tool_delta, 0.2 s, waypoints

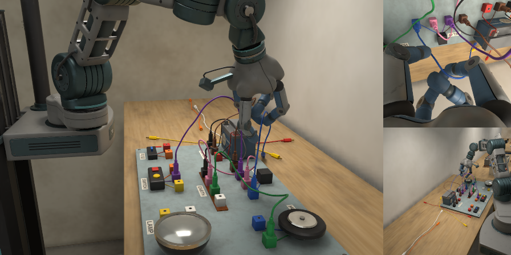R 158 217 698, 29 90 33, 53 -44 72, 10, tips 0 -52 158, 7 0 151, 0 -23 109, -7 0 152. Base. Camera 1247, 0 32 95, 100 -1 0

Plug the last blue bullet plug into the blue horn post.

R506530491512500495499t500500500i485500490m500500500r515500490 B500500500
